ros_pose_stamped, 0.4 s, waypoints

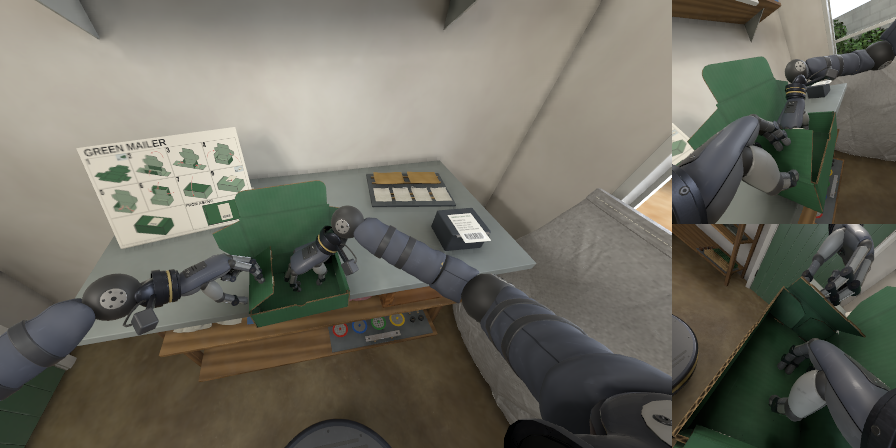R 485 5 857, 0 0 -100, -5 100 0, 40, tips 15 19 124, 24 74 125, 6 74 125, -10 40 67, -21 39 60. L 435 129 951, -1 -54 -84, -65 64 -41, 38, tips 15 -20 125, 24 -74 126, 6 -73 126, -10 -40 66, -22 -39 60. Base. Camera 128 -13 1428, 70 -11 -70, -16 -99 0
right_pose: {position: {x: 0.4855, y: 0.0045, z: 0.8574}, orientation: {x: -0.024, y: 1.000, z: 0.001, w: 0.002}}
right_gripper: {position: 0.0405}
right_thumb: {thumb_x: 0.0149, thumb_y: 0.0186, thumb_z: 0.1242}
right_index: {index_x: 0.0236, index_y: 0.0738, index_z: 0.1254}
right_middle: {middle_x: 0.0062, middle_y: 0.0743, middle_z: 0.1249}
right_ring: {ring_x: -0.0099, ring_y: 0.0403, ring_z: 0.0665}
right_little: {little_x: -0.0209, little_y: 0.0389, little_z: 0.0596}
left_pose: {position: {x: 0.4348, y: 0.1294, z: 0.9513}, orientation: {x: 0.330, y: -0.900, z: 0.265, w: 0.103}}
left_gripper: {position: 0.0384}
left_thumb: {thumb_x: 0.0150, thumb_y: -0.0202, thumb_z: 0.1245}
left_index: {index_x: 0.0240, index_y: -0.0739, index_z: 0.1258}
left_middle: {middle_x: 0.0059, middle_y: -0.0734, middle_z: 0.1257}
left_ring: {ring_x: -0.0096, ring_y: -0.0401, ring_z: 0.0663}
left_little: {little_x: -0.0215, little_y: -0.0391, little_z: 0.0598}
base: {forward: 0.0000, left: 0.0000, turn_left: 0.000}

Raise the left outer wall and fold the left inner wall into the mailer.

right_pose: {position: {x: 0.4853, y: 0.0027, z: 0.8472}, orientation: {x: -0.024, y: 1.000, z: -0.001, w: 0.000}}
right_gripper: {position: 0.0416}
right_thumb: {thumb_x: 0.0149, thumb_y: 0.0199, thumb_z: 0.1236}
right_index: {index_x: 0.0246, index_y: 0.0779, index_z: 0.1259}
right_middle: {middle_x: 0.0058, middle_y: 0.0731, middle_z: 0.1249}
right_ring: {ring_x: -0.0099, ring_y: 0.0403, ring_z: 0.0670}
right_little: {little_x: -0.0206, little_y: 0.0389, little_z: 0.0597}
left_pose: {position: {x: 0.4430, y: 0.1249, z: 0.9372}, orientation: {x: 0.192, y: -0.970, z: 0.135, w: 0.055}}
left_thumb: {thumb_x: 0.0151, thumb_y: -0.0202, thumb_z: 0.1245}
left_index: {index_x: 0.0238, index_y: -0.0742, index_z: 0.1255}
left_middle: {middle_x: 0.0059, middle_y: -0.0735, middle_z: 0.1250}
left_ring: {ring_x: -0.0097, ring_y: -0.0401, ring_z: 0.0659}
left_little: {little_x: -0.0215, little_y: -0.0390, little_z: 0.0597}
base: {forward: 0.0002, left: 0.0000, turn_left: 0.001}
